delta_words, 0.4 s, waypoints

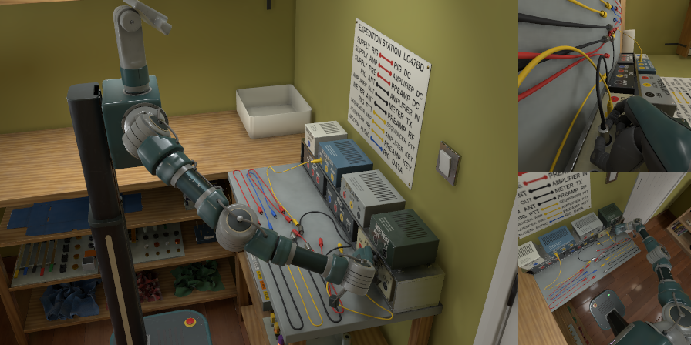R 317 992 1111, 69 65 33, -36 -9 93, 5, tips 22 32 106, 19 59 108, 7 45 63, -10 43 56, -21 41 51. Base. Camera 1031, -1 51 86, 100 1 0

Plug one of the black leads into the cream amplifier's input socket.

R right 11 up 5 away 4 tipright 1 close 5t498523486i504477485m500500500r500500500l500500500 B500500500
